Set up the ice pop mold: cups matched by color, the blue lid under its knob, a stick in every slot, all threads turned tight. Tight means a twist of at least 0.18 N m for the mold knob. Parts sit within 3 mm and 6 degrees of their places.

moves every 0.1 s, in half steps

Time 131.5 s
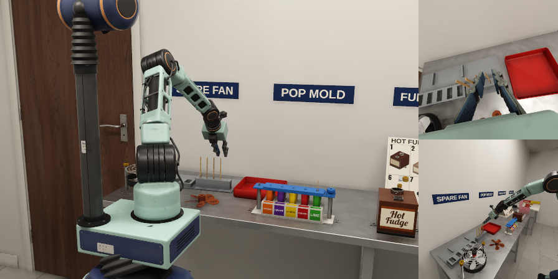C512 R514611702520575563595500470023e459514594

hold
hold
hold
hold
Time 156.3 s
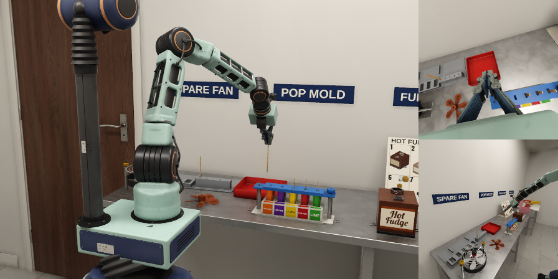C512 R560587653523576561594500465001e474497570

R552502408
R544506414500502500500
R537512421
R524520445
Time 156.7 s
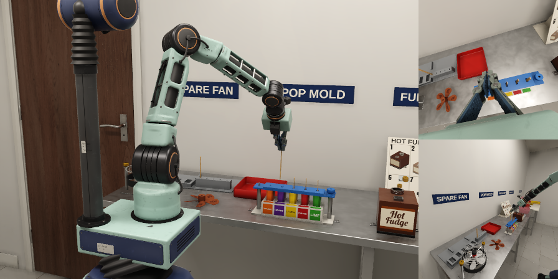C512 R568588636523575562593500464001e479495563

R511522475e509504509
R502518493
hold
hold
hold
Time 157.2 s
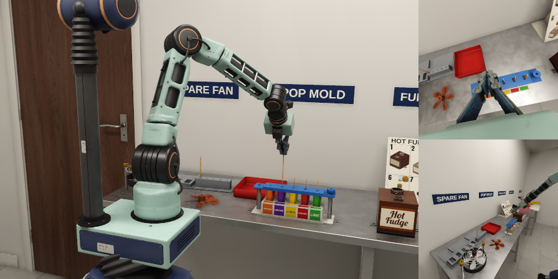C512 R570592632523575561593500464001e480496565

R500506500
R500514500
R500520500
R500526500
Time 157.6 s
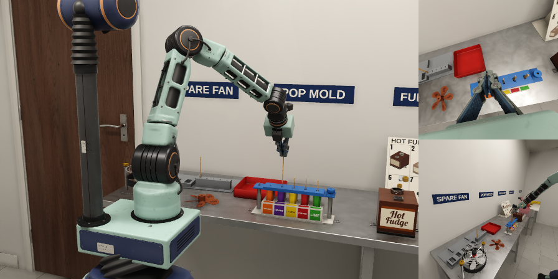C512 R570594632523576561593500464001e481496566

R500538500
R500550500
R500560500
R500564500
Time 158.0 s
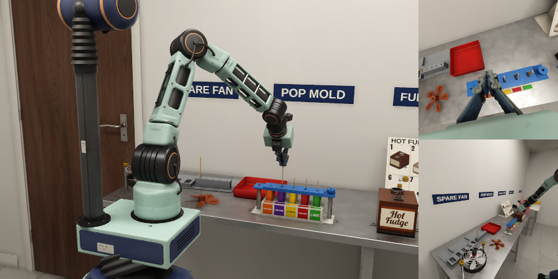C512 R570605632523576561593500464001e485499570

R500564500
R500558500
R500544500
R499532498
